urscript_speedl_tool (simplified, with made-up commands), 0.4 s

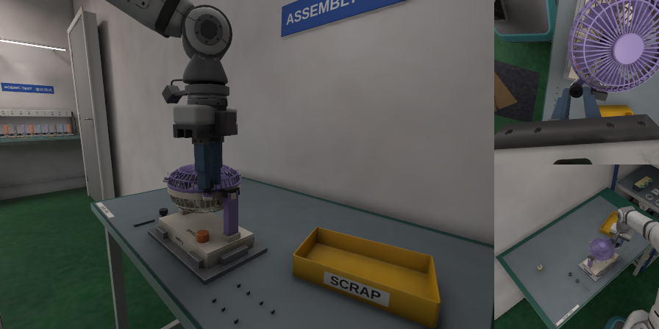R -64 105 402, 0 100 0, 48 0 88, 20. Base. Camera 275, 0 19 98, 100 -1 0

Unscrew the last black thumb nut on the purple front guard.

speedl(in_tool([-0.002, -0.001, 0.001, 0.00, 0.00, 0.21]), a=5)
rq_move(234)
set_base([0.000, 0.000, 0.000])
